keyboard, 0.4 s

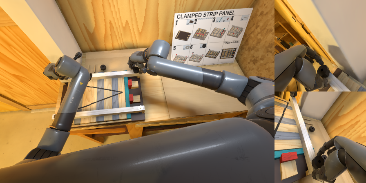R -4 583 433, -1 100 0, -76 -1 65, 23, tips 17 19 124, 26 74 125, 6 43 71, -13 42 62. L -404 580 383, -18 98 11, 95 21 -25, 22, tips 17 -20 123, 26 -74 125, 6 -44 69, -13 -41 62. Base. Head -12 63. Camera 678, 0 89 45, 100 0 0

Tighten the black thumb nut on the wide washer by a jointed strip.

R> a1 q15 x21 thumb 1 7 0 index 0 -7 -1 middle 0 1 2 ring 0 -1 2 L> d1 w1 q11 x20 thumb 0 -7 0 index 0 7 -1 middle 0 0 2 ring 0 0 2
